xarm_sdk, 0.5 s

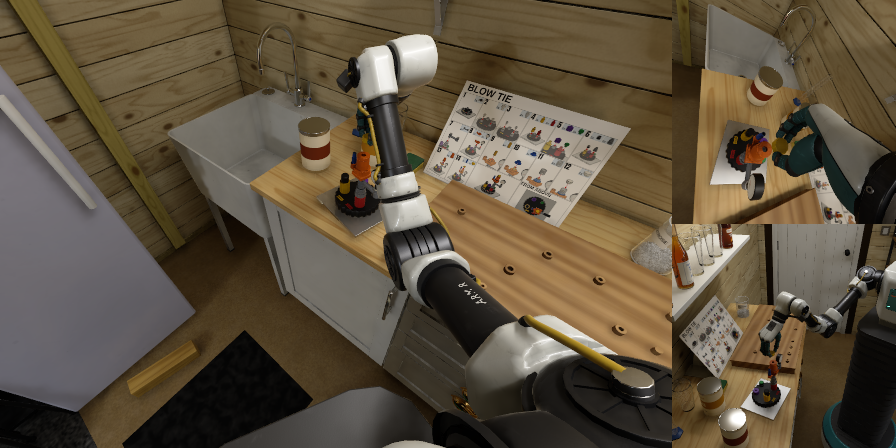R 610 -322 1171, 1 1 -100, 99 -11 1, 21, tips 15 29 124, 24 65 125, 6 65 125, -10 42 56, -22 42 51. Base. Head -21 48. Camera 67 -32 1548, 62 -24 -75, -36 -93 0
arm.set_servo_cartesian([610.2, -321.6, 1170.6, 179.2, -0.5, 83.8])
arm.set_gripper_position(183)
arm.move_thumb(15.3, 29.3, 124.0)
arm.move_index(23.8, 64.6, 125.3)
arm.move_middle(6.4, 65.3, 125.3)
arm.move_ring(-10.4, 42.2, 56.0)
arm.move_little(-22.0, 41.5, 50.7)
base.move(0.0, 0.0, 0.0)
head.move(-21.0, 48.1)

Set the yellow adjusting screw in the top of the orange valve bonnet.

arm.set_servo_cartesian([616.0, -318.4, 1162.8, 179.0, -0.6, 84.4])
arm.set_gripper_position(54)
arm.move_thumb(16.1, 42.9, 119.9)
arm.move_index(22.6, 57.6, 123.4)
arm.move_middle(6.0, 58.7, 122.6)
arm.move_ring(-10.2, 42.1, 56.2)
arm.move_little(-21.4, 41.1, 51.0)
base.move(0.0, 0.1, 0.0)
